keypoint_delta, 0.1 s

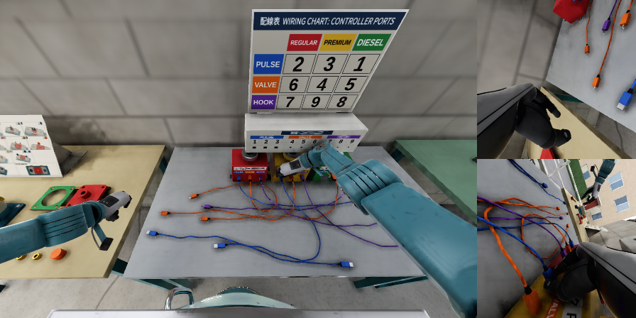R 206 600 473, -13 92 38, -98 -5 -21, 0, tips 21 39 123, 17 62 125, 7 45 62. L -412 527 256, -41 91 12, -28 0 -96, 16, tips 15 -25 125, 15 -69 125, 6 -43 74. Base. Head 0 46. Camera 662, 0 72 70, 100 0 0

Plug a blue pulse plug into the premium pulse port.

R500500503505501501496500500t498519492i502478491m500500500 L500500501499501496501501504t500500500i500500500m500500500
